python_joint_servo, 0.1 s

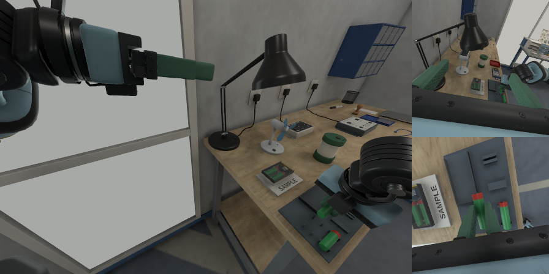R joints 115 51 -78 122 -105 100 117, 486 -240 73, 28 -13 -95, -73 -67 -12, 16. L joints 121 57 -45 134 75 -57 -136, 442 117 395, 68 -71 -17, -72 -70 2, 110. Torso joints 380. Base. Camera 210 23 422, 81 21 -55, 26 -97 0
right.servo_j([2.010, 0.887, -1.361, 2.131, -1.837, 1.750, 2.037])
right.gripper.move(0.016)
left.servo_j([2.108, 0.990, -0.784, 2.340, 1.314, -1.001, -2.366])
left.gripper.move(0.110)
torso.move(0.380)
base.move(0.000, 0.000, 0.000)

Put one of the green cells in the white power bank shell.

right.servo_j([2.008, 0.928, -1.350, 2.010, -1.855, 1.710, 1.877])
right.gripper.move(0.000)
left.servo_j([2.108, 0.991, -0.783, 2.340, 1.315, -1.001, -2.367])
